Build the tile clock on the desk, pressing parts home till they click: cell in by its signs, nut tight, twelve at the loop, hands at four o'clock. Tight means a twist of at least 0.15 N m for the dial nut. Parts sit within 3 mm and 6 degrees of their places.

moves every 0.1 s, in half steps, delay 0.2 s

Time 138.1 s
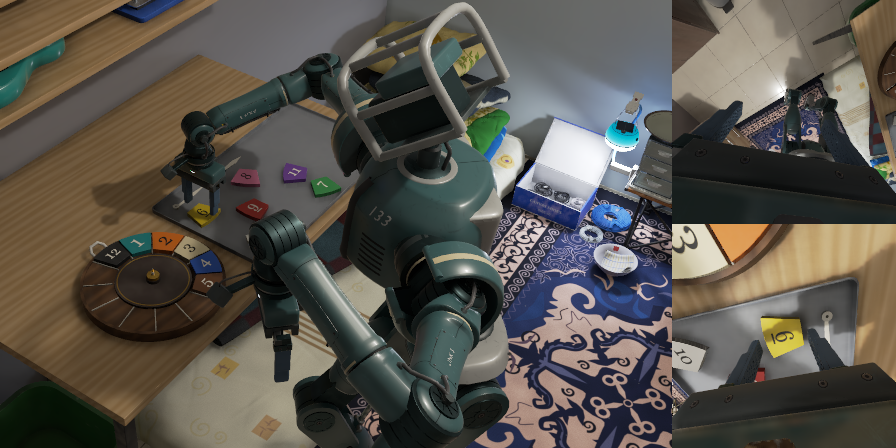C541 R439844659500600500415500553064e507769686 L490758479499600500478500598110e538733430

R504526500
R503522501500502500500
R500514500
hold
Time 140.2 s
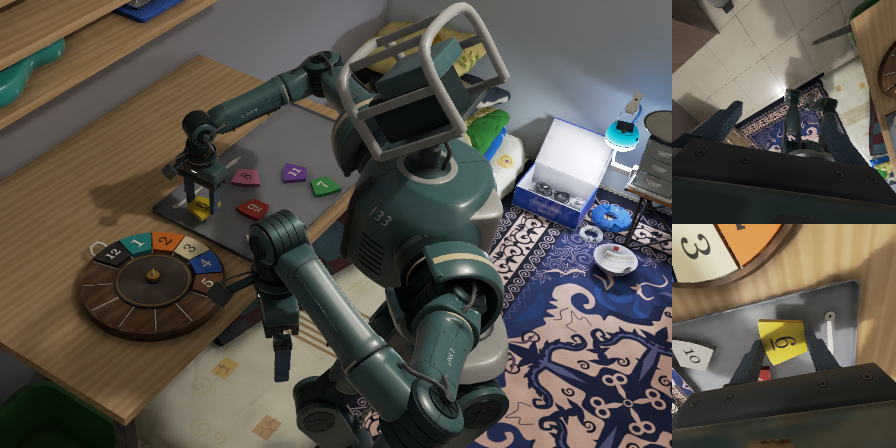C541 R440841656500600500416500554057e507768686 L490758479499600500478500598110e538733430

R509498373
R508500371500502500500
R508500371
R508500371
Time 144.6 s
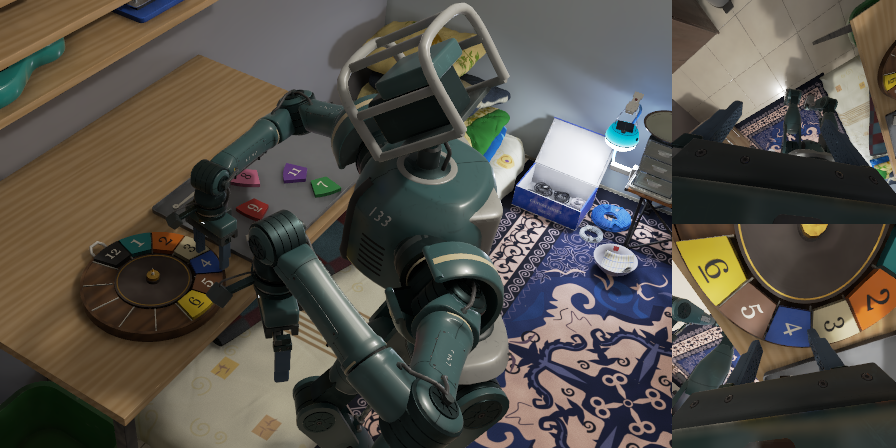C541 R451840612500600500425500566064e494786674 L489758479499600500478500598110e538734430

R546498617500512500500
R549498616500510500500
R554500617500510500500
R556498616500512500500
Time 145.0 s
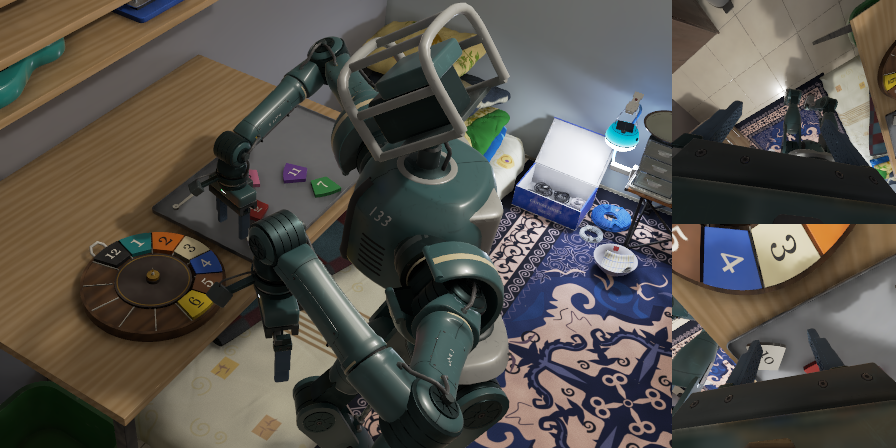C541 R461840640500600500432500574064e509761688 L490758479499600500478500598110e538734430

R561498607500512500500
R569498600500512500500e542414480
R581498592502512499500e542432480
R589498584502514499500
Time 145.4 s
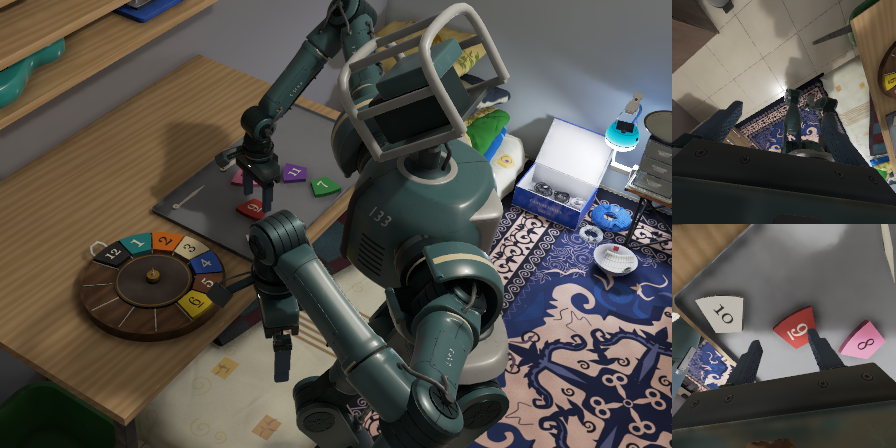C541 R473840663500600500439500579064e519733687 L489758479499600500478500598110e538734430

R596500575500514500500
R600500569500514500500
R601498565502512499500
R594502557502510499500
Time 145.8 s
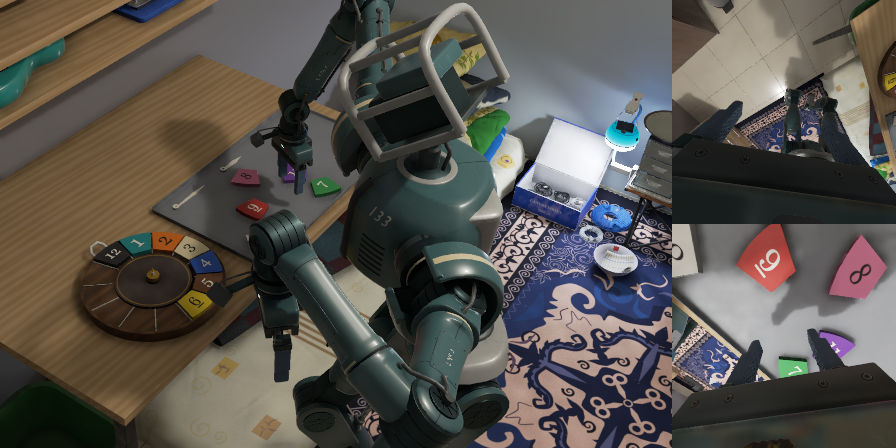C541 R490840678500600500446500584064e527720683 L489758479499600500478500598110e538734430

R566514540499508498500
R533524520
R509522507
R503514501
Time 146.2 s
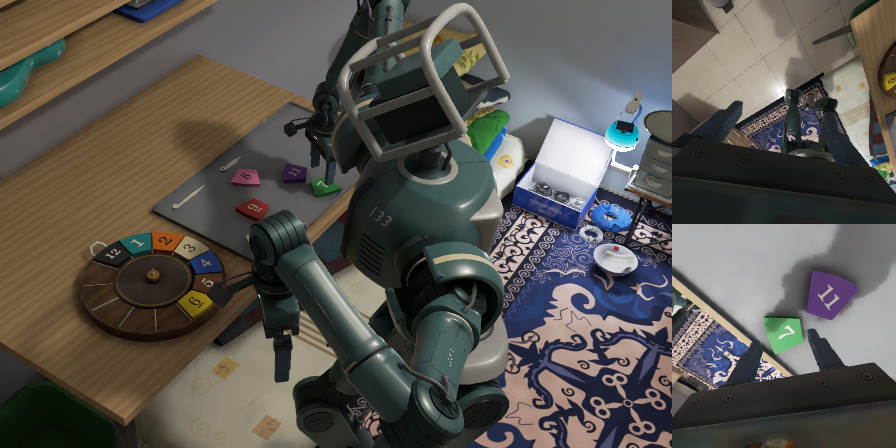C541 R509842690500600500453500588064e535716681 L490758479499600500478500598110e538734430

hold
hold
hold
R500512500
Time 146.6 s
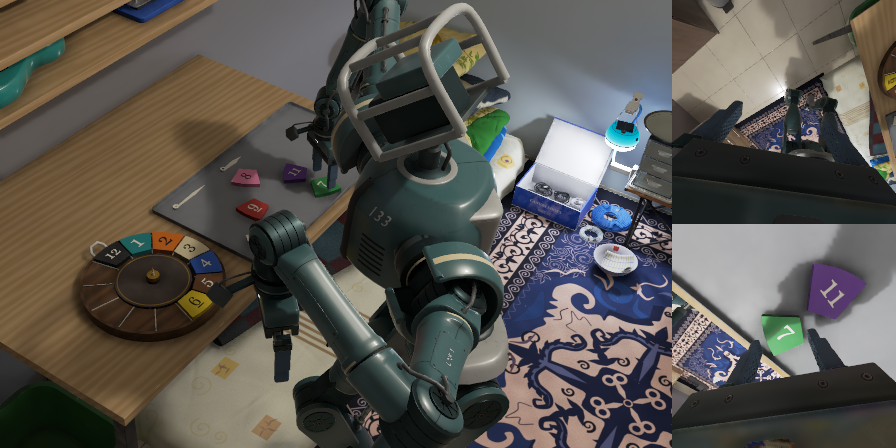C541 R509844691500600500453500588064e534719682 L490758479499600500478500598110e538734430

R500524500
R501528497
R501522497
R499514498
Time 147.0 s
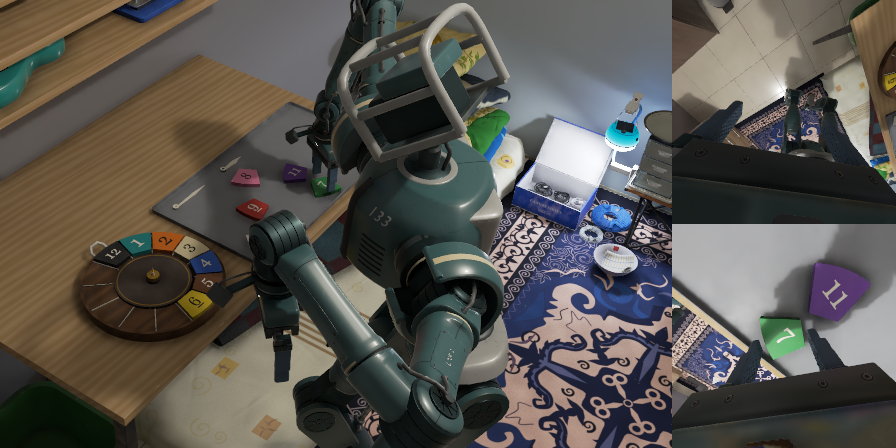C541 R509847691500600500453500588064e532720683 L490758479499600500478500598110e538734430

hold
hold
R500498500501500502460
R500498500501500502460
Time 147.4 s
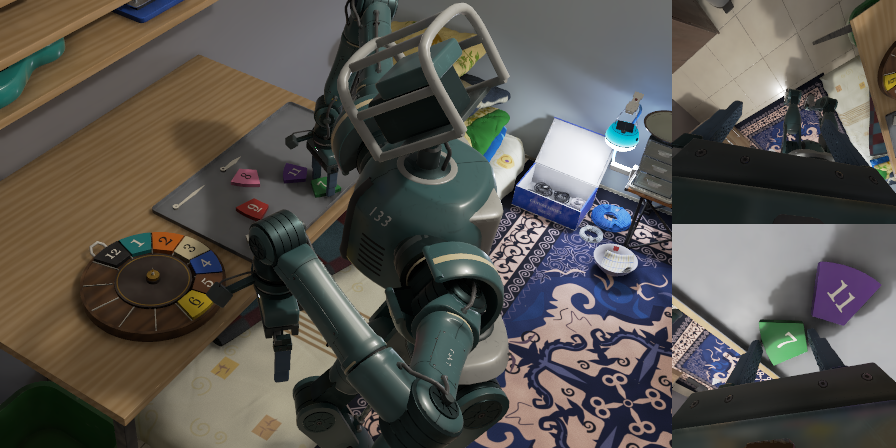C541 R509850690500600500453500588064e529723684 L489758479499600500478500598110e538734430

R503500501500500500460
R501500502500500500490
R500500500500500500490
R500500500500500500490
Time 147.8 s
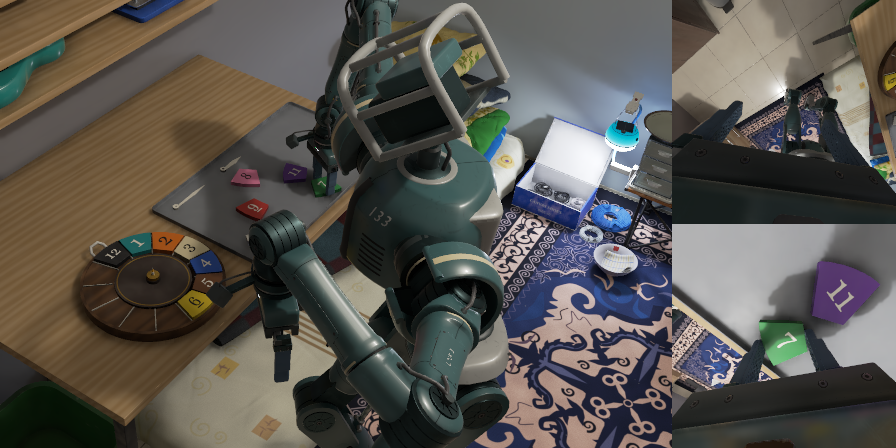C541 R509850691500600500453500588057e529722684 L489758479499600500478500598110e538734430

hold
R500500500
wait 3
R500478500
R495458498
R478444487502502499500
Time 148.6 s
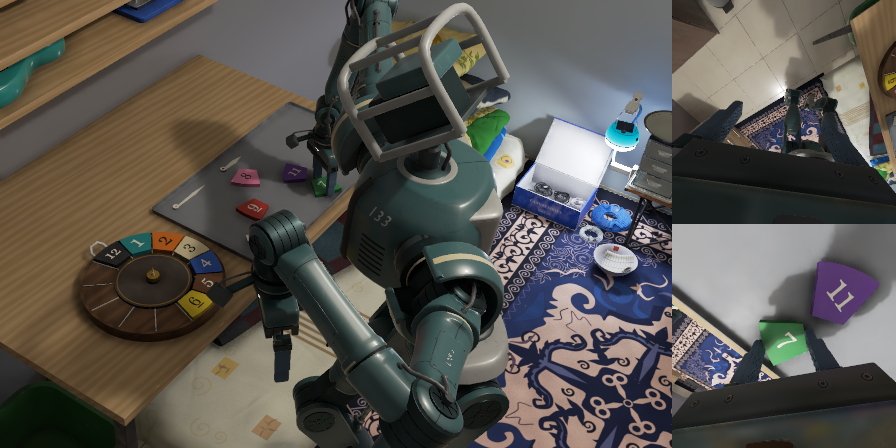C541 R509850690500600500453500588057e529722684 L490758479499600500478500598110e538734430

R457448471e508466480
R429466452
R406488437498500501500
R396500426
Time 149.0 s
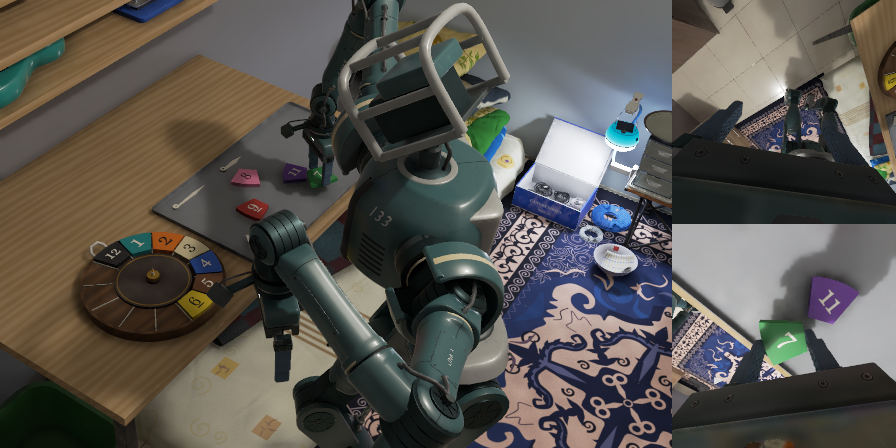C541 R505840688500600501454499589057e533715680 L490758479499600500478500598110e538734430

R395502424
R404502418500502500500
R412502411
R420502404
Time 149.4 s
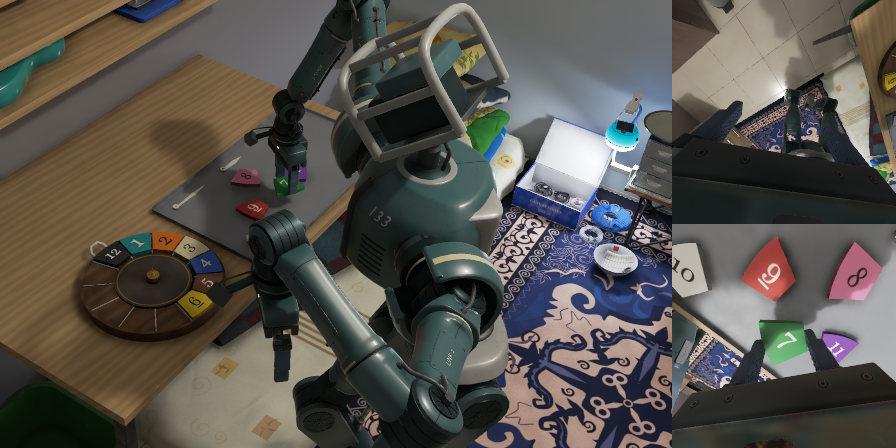C541 R487838675501600501453500589057e523719682 L489758479499600500478500598110e538734430

R428500397
R438500391
R447500385498502501500
R454502381
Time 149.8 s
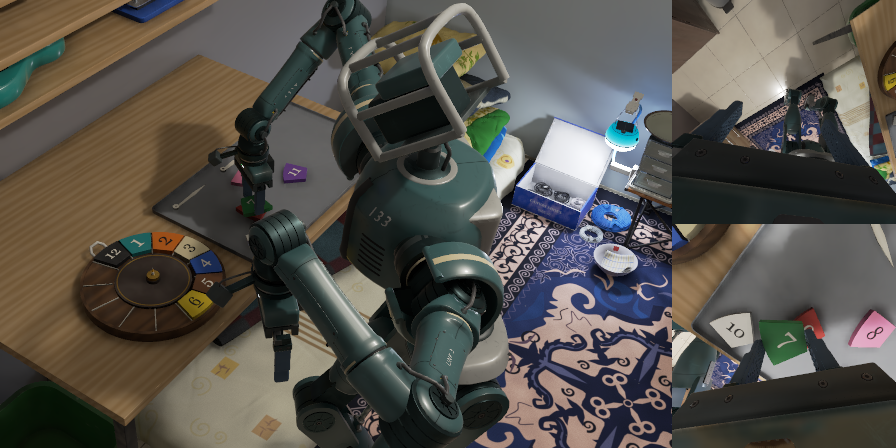C541 R470838657501600501454500589057e515736687 L489758479499600500478500598110e538734430

R457502377e447692460
R457500377e429664430
R454500376500500500500
R455502378
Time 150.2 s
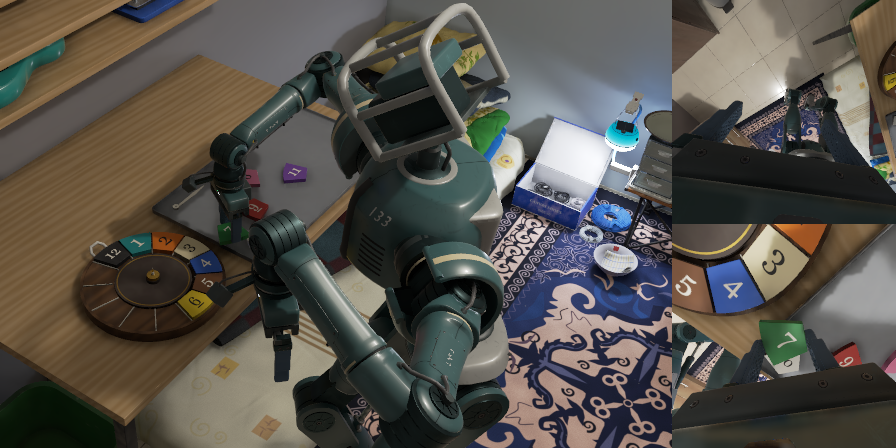C541 R458838629501600500456500590057e506773685 L490758480499600500478500598110e538734430

R450502378500502500500
R449500378e414540395
R447500381e419518398
R448500387e428500403
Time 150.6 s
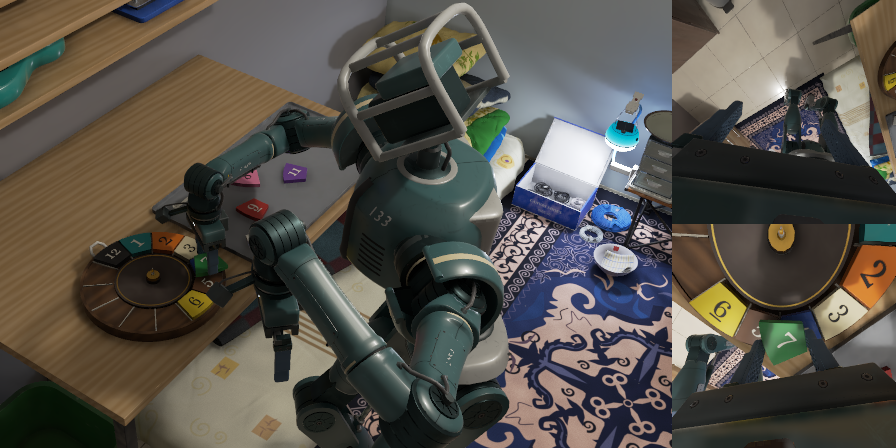C541 R447838604501600501456500590057e489796665 L490758479499600500478500598110e538734430

R452502398e439492410
R464508426e460494434
R479514454e480500458
R490514478
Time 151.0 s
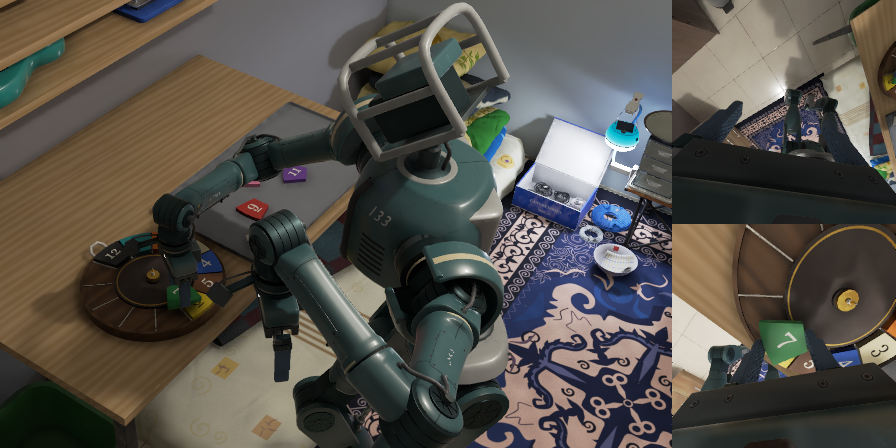C541 R436838580501600501456500590057e473797644 L489758479499600500478500598110e538733430

R497510492
hold
hold
hold
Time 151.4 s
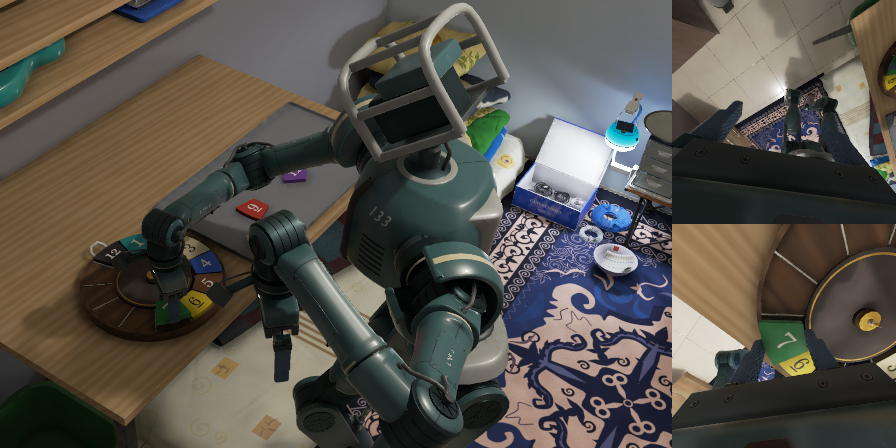C541 R433841574501600500456500590057e471797638 L489758479499600500478500598110e538734430

R498510501502502499500
R498522501
R500526500
R502522499
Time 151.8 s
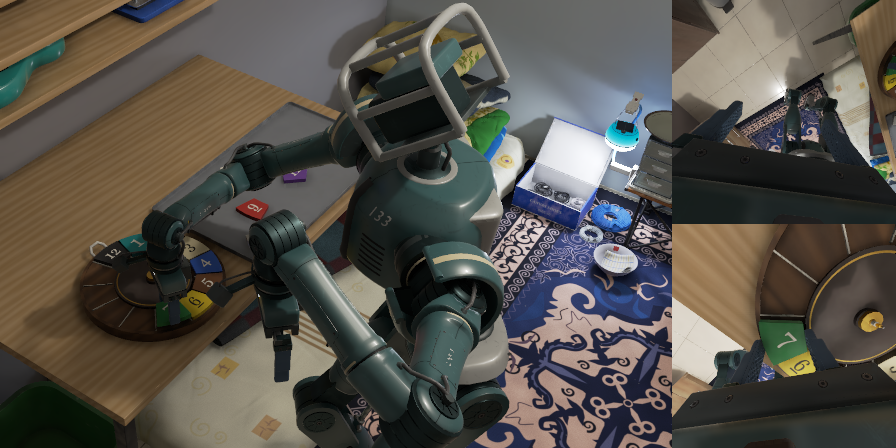C541 R433842574501600501457500590057e471797638 L490758479499600500478500598110e538734430

R503518501
R503524503
R503526503
hold
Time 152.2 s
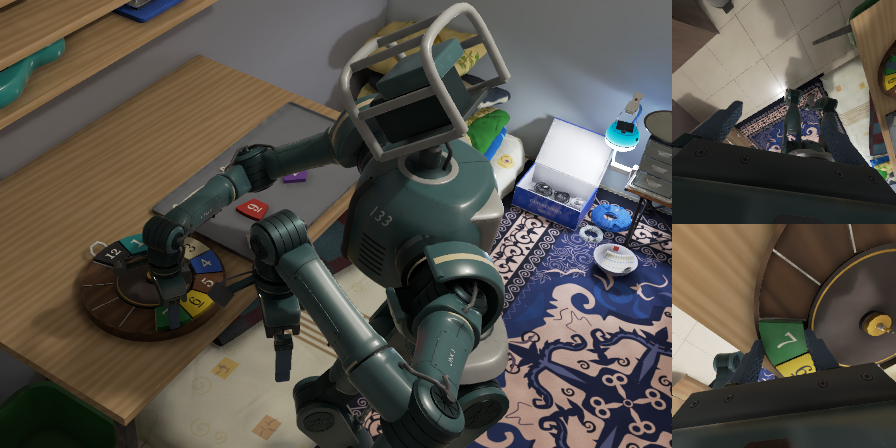C541 R433844574501600501457500590057e471798638 L490758479499600500478500598110e538734430

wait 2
R501510502
R501500502501500497510
R500498500501500497507
hold
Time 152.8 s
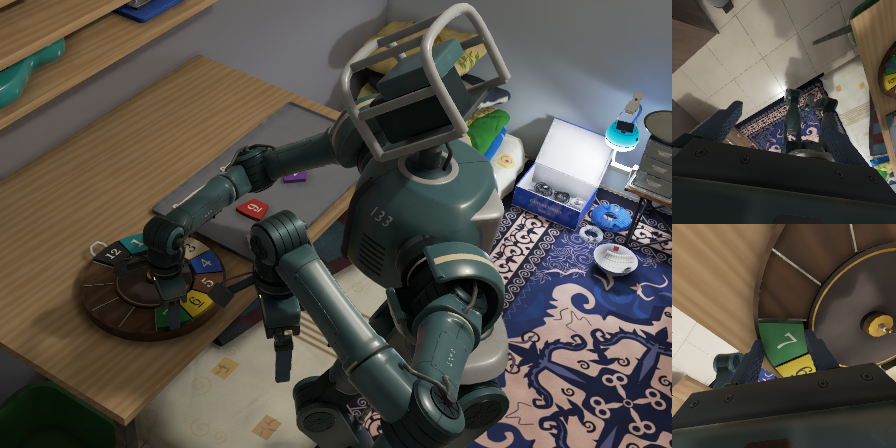C541 R433845574501600501457500590057e471799638 L490758479499600500478500598110e538734430

R502498499
hold
hold
hold
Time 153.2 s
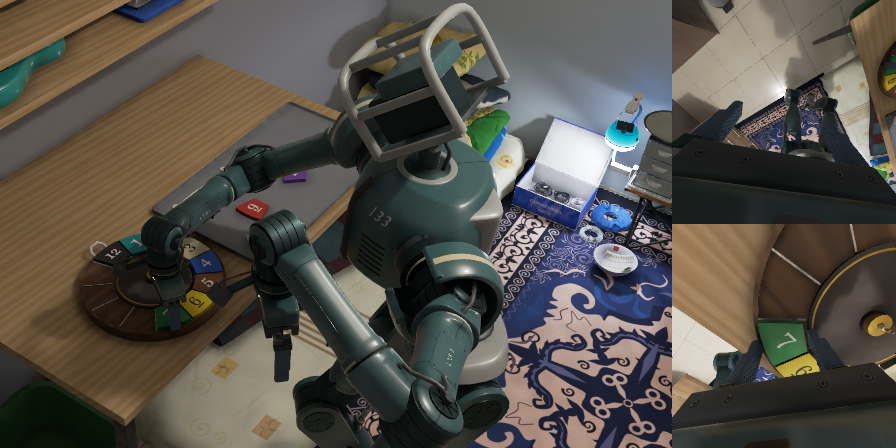C541 R433845574502600501458500591064e471798637 L490758479499600500478500598110e538734430

R500482504
R504468516500502500500
R511472553499506503500
R521490592500510500500
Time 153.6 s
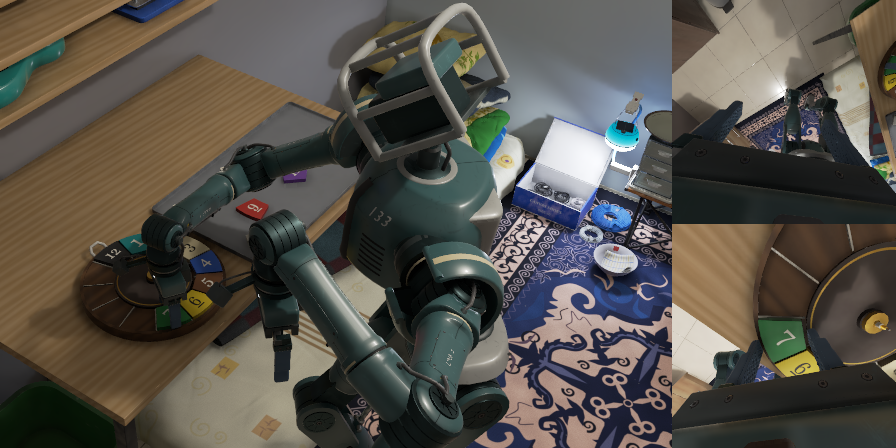C541 R434842575502600501457500591064e471798638 L489758479499600500478500598110e538734430

R527500618500514500500
R529502626500514500500
R530500627500514500500
R532500627499514498500
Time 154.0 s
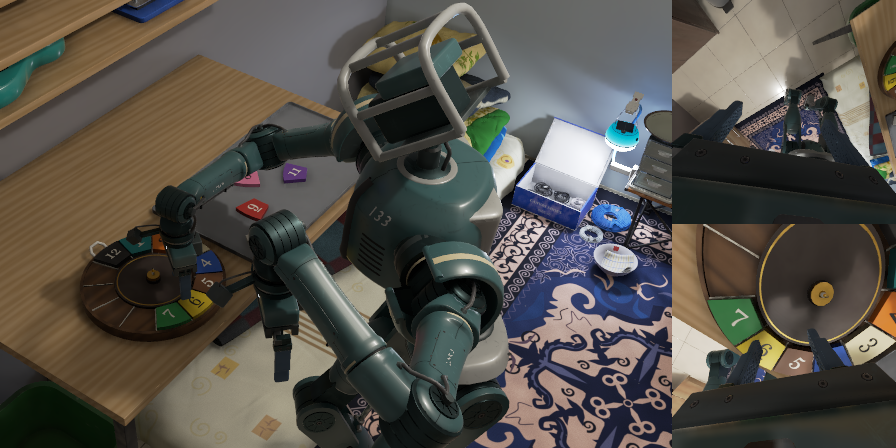C541 R437840591501600501464500593064e477795653 L489758480499600500478500598110e538734430

R530500627500514500500
R530500627500514500500
R530500627500514500500
R531500629500514500500
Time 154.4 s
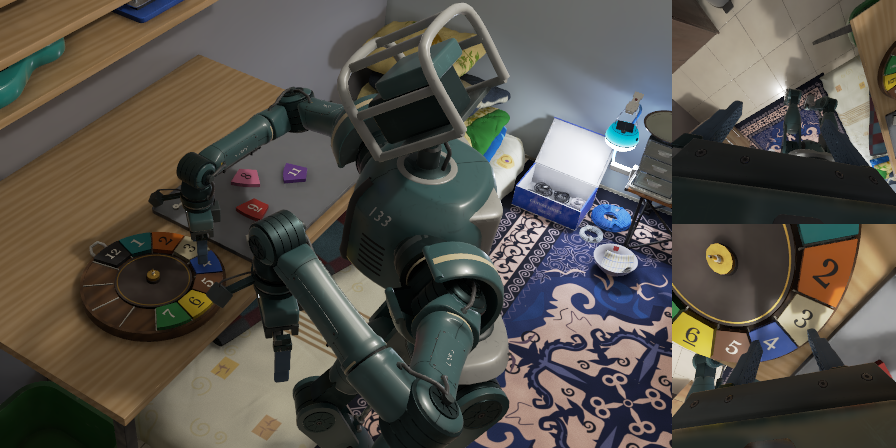C541 R444840621500600500474500597064e493785674 L489758479499600500478500598110e538734430

R531498629502514499500
R529498630502516499500
R529500630500516500500
R529500630500514500500
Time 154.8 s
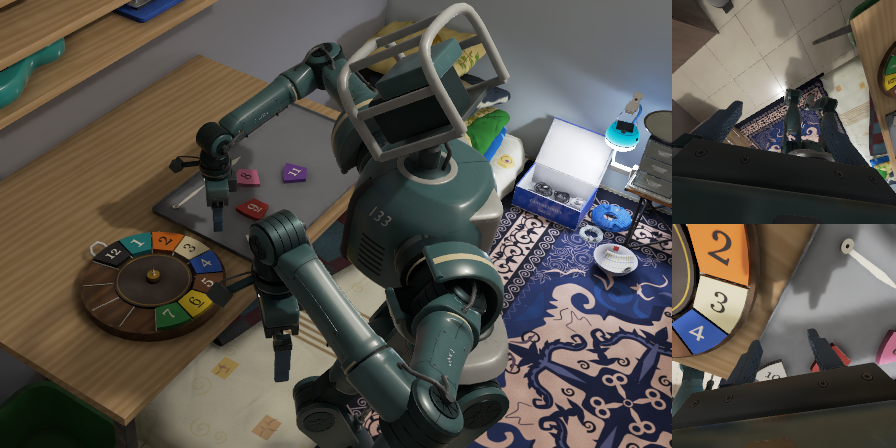C541 R451840648501600500485500599064e508764687 L490758479499600500478500598110e538734430

R531498629500514500500
R530498627500514500500
R531498623503514501500
R526502612503512501500
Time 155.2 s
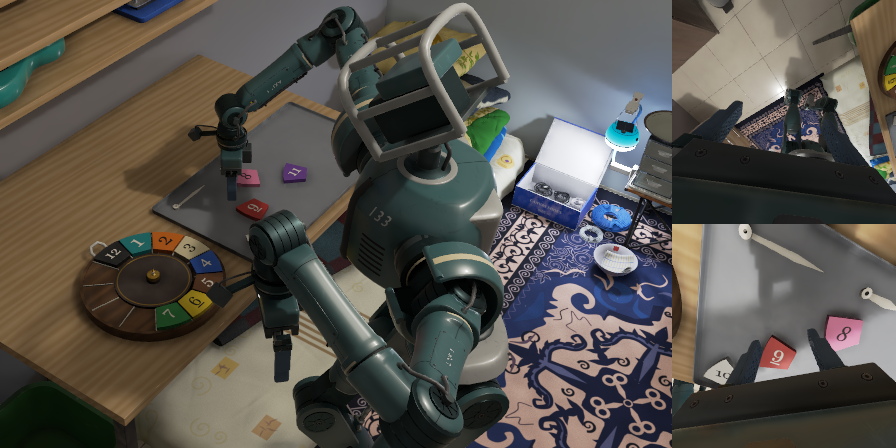C541 R457840675501600500495500600064e516743689 L490758479499600500478500598110e538734430

R518514578500508500500
R509524541500504500500
R505524513
R503514503
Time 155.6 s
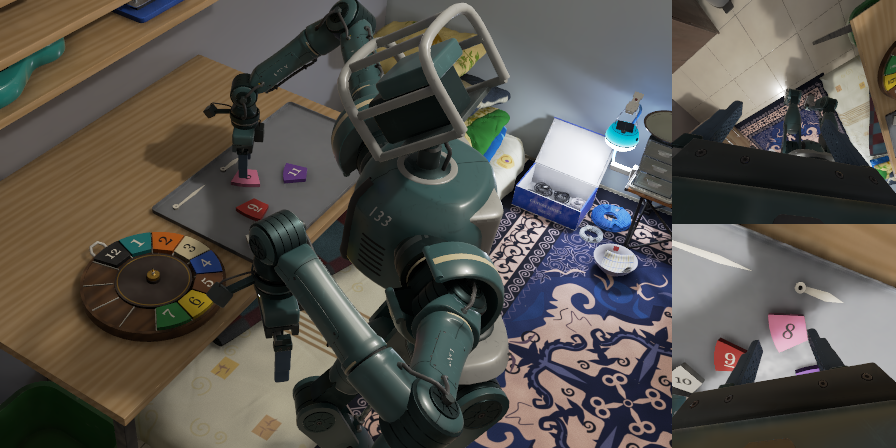C541 R462842694500600499503501600064e518737688 L490758479499600500478500598110e538734430

R500506500
hold
hold
hold
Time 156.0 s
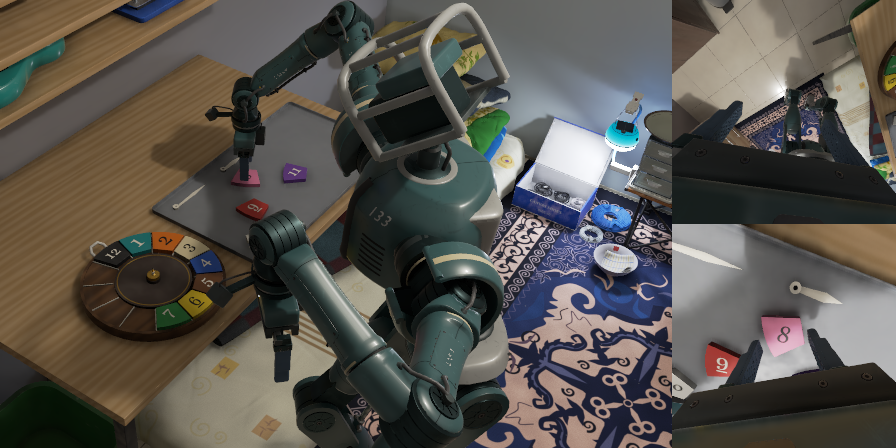C541 R462844695500600500503500600064e518739689 L490758479499600500478500598110e538734430

R502510499499502498500
R504522499
R502526499
R501522497
R500514500
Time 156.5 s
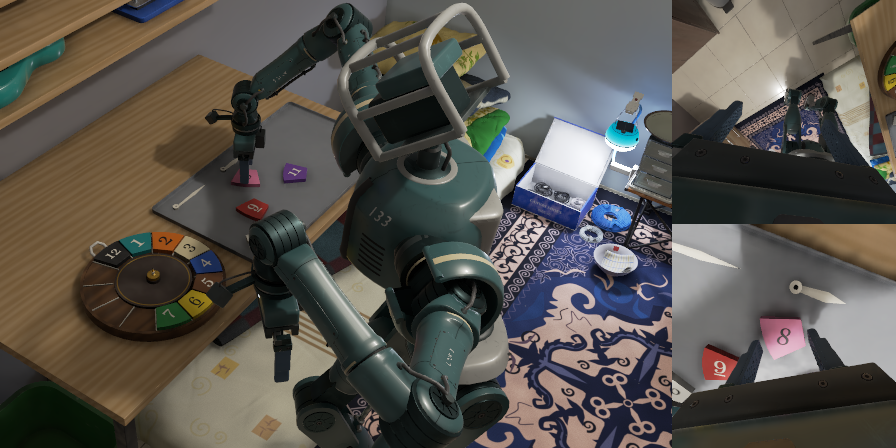C541 R462847695501600500504500600064e517741689 L489758479499600500478500598110e538734430

R500506500
hold
R500500500500500500460
R500500500500500500460
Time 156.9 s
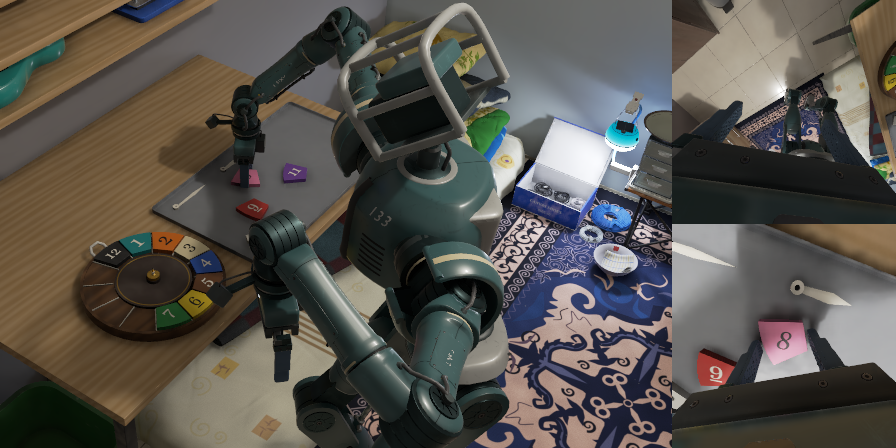C541 R462850695501600500504500600064e516743689 L489758479499600500478500598110e538734430

R500500500500500500460
R500500500500500500490
R500500500500500500490
R500500500500500500490
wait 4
R500478500
R499454496
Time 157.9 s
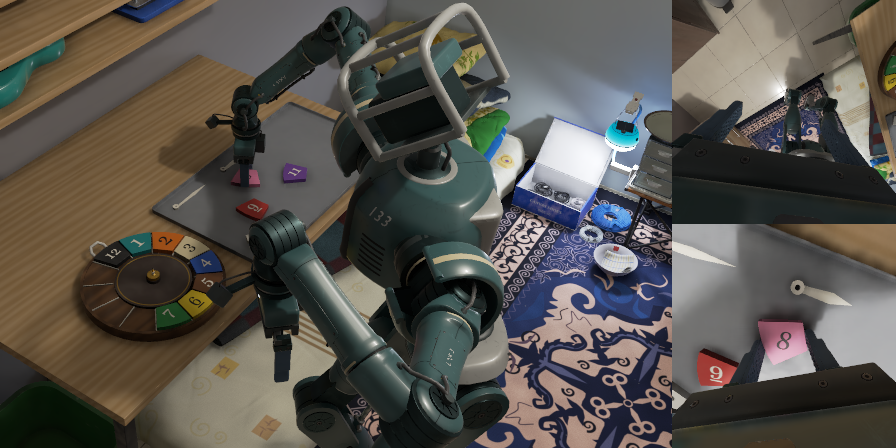C541 R462850695501600500504500600057e516743689 L490758479499600500478500598110e538734430

R495434487
R490428472
R481438447
R471456421e502496499
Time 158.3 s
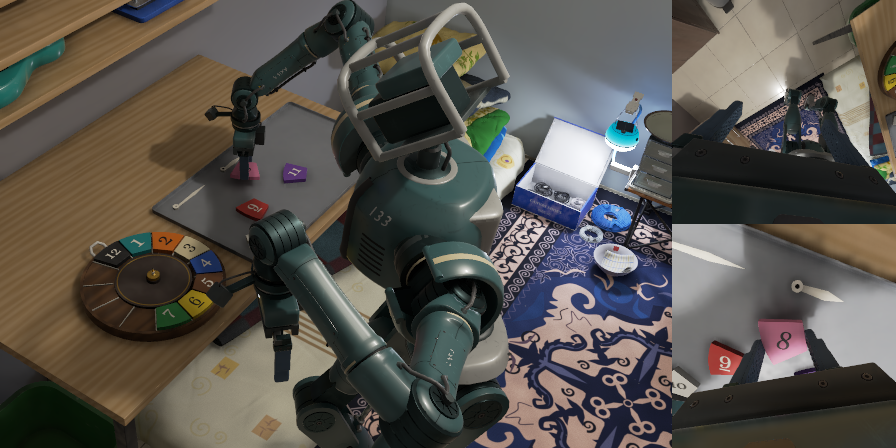C541 R462843694501600500504500600057e518737688 L490758479499600500478500598110e538734430

R464480398e487526505
R459494383500502500500
R457502379
R457502377
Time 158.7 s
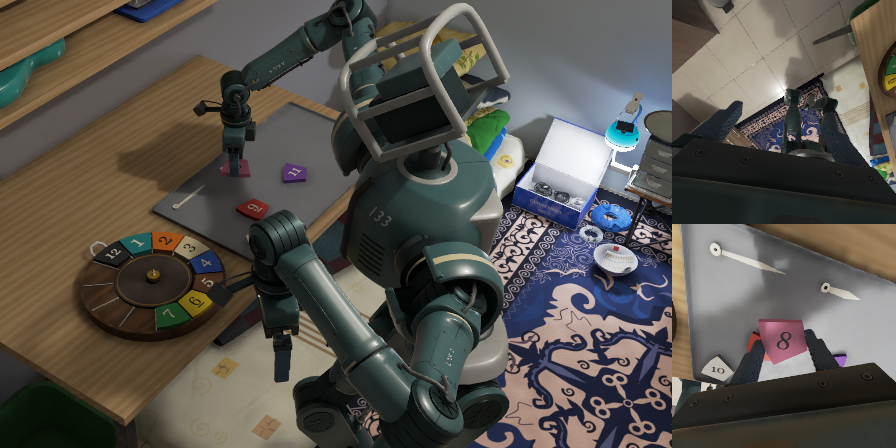C541 R458832682501600500504500600057e519736688 L490758479499600500478500598110e538734430

R456502376
R457502377498502501500
R457500377
R457500377
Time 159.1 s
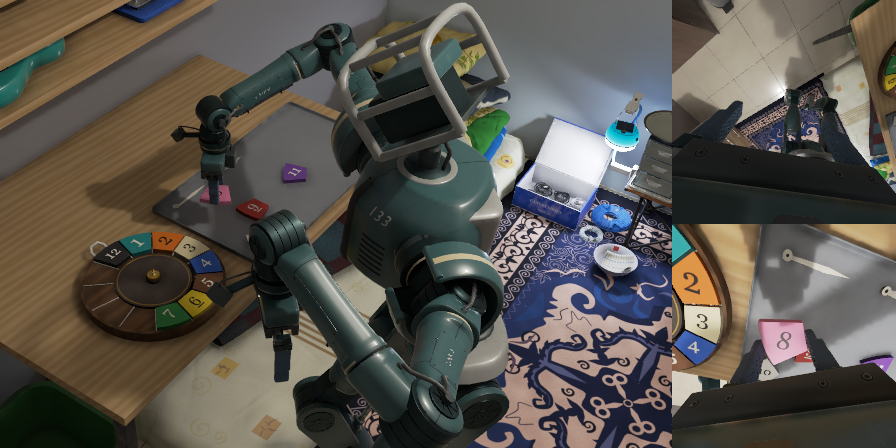C541 R448832653501600501505499600057e510756689 L490758479499600500478500598110e538734430

R456500376e417598424
R459502377500500500500
R459502379500502500500
R459502377
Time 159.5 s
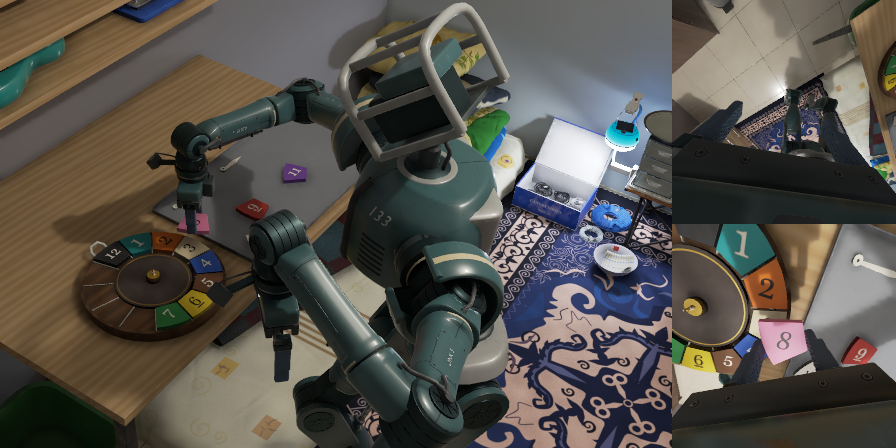C541 R440832631501600500506500600057e495783676 L490758479499600500478500598110e538734430

R456500376e422518405
R457500377e429504405
R457500379e436498402
R461502382e442488402
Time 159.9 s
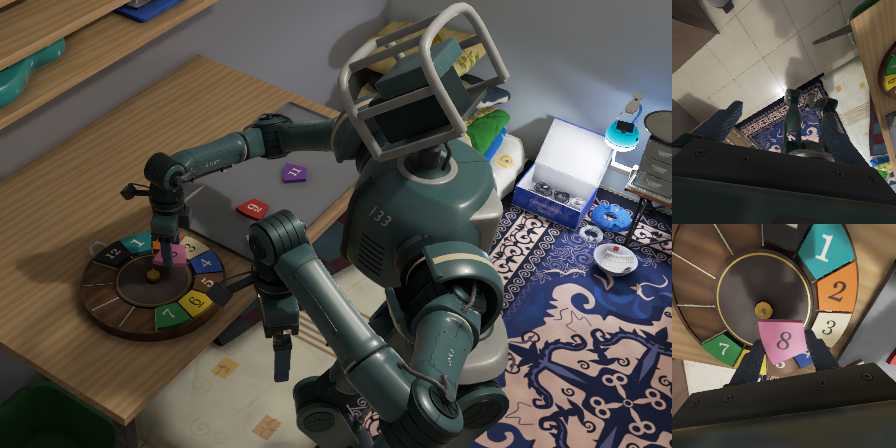C541 R430832602502600501507499600057e478792657 L489758479499600500478500598110e538734430

R463510394e456488410
R469522416499502503500
R484538451
R494546483
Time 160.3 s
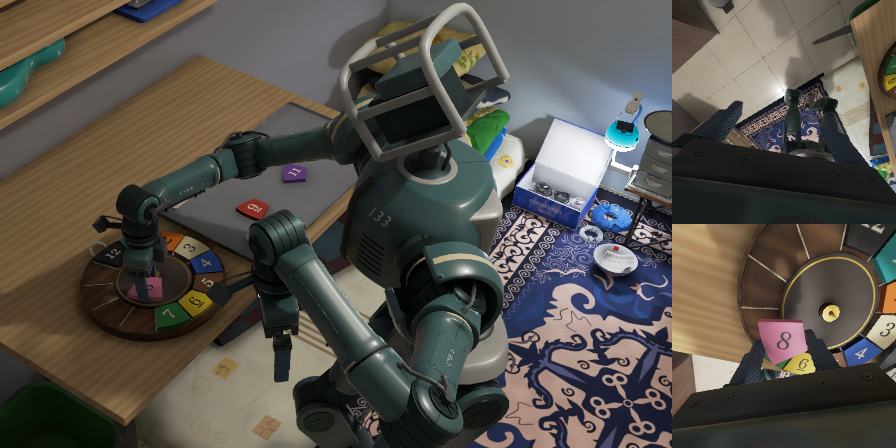C541 R421832578502600501507499600057e466790636 L489758479499600500478500598110e538733430

R500536500
R501518502
R500506500
hold
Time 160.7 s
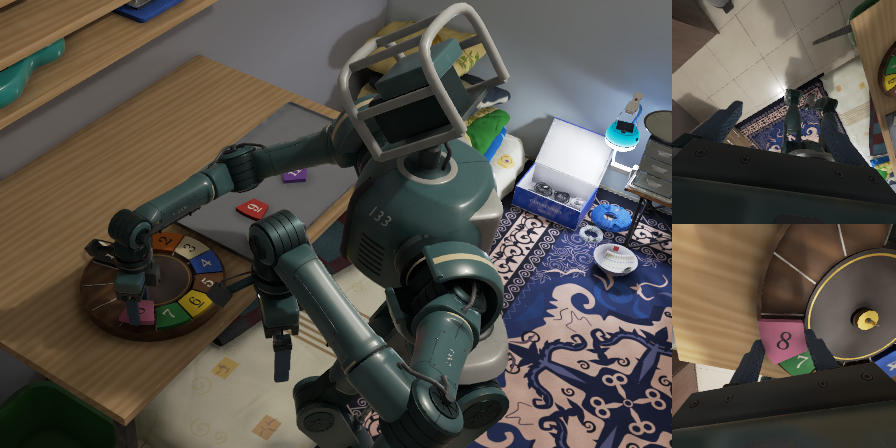C541 R419840571501600501508499600057e465793630 L490758479499600500478500598110e538734430

hold
hold
R500510500
R502520499501500497500
R503524501
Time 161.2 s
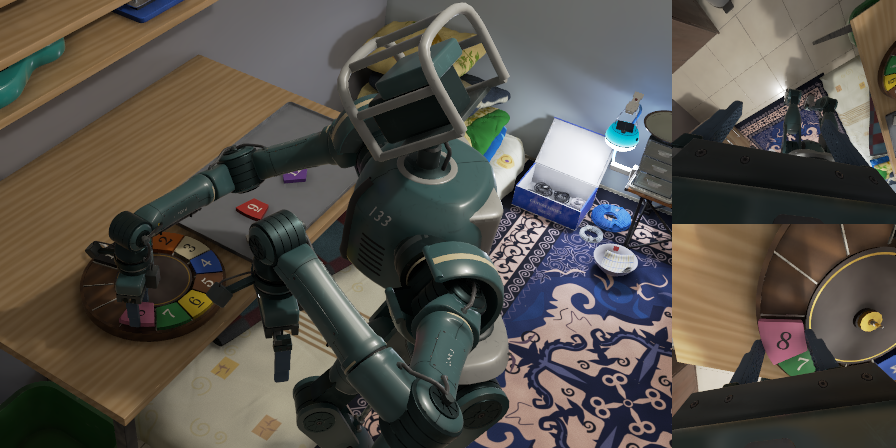C541 R419841571501600500508500600057e465793630 L490758479499600500478500598110e538734430

R503522501
R503520501
R503524501
hold
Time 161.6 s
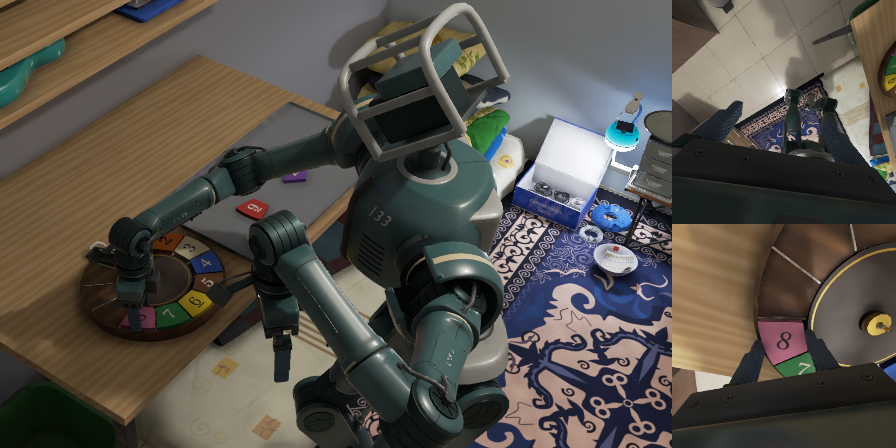C541 R419845571502600500508499600057e466794629 L490758479499600500478500598110e538734430

hold
R503522503
hold
R503520503
R503510501
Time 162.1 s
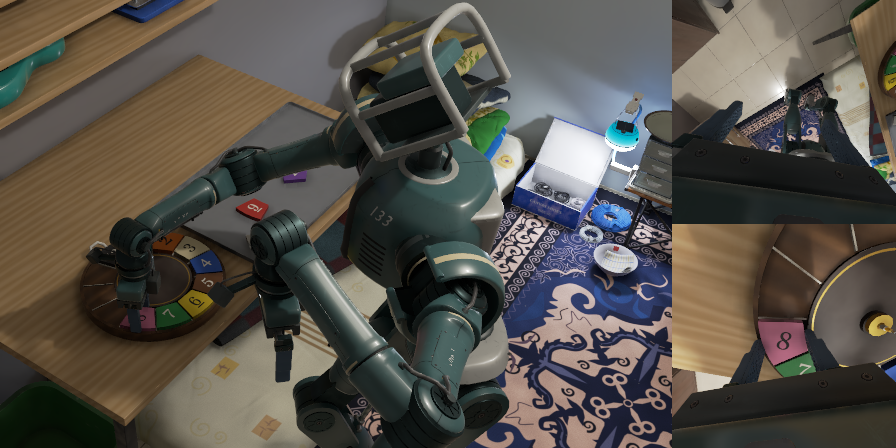C541 R419845571501600500508500600057e466794629 L490758479499600500478500598110e538734430

R501500502499500498510
R500498500499500498507
hold
R502498499
hold
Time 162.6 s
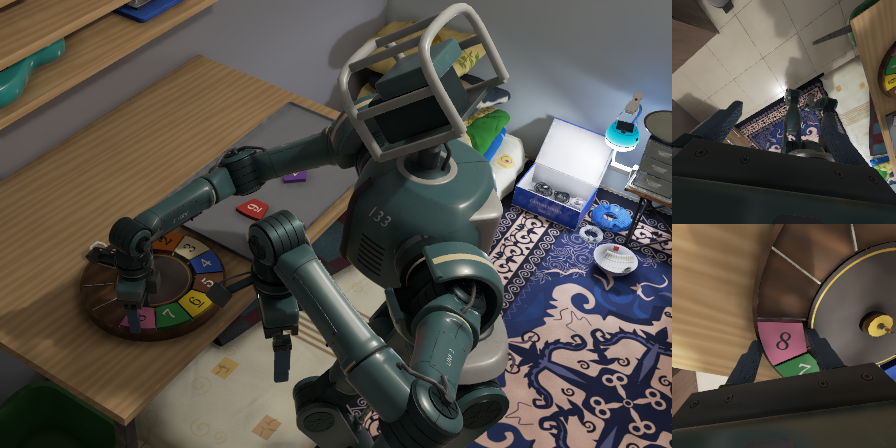C541 R419845571502600500508500600064e466794629 L489758479499600500478500598110e538734430

hold
hold
R500478500
R501458504
R510446522500504500500
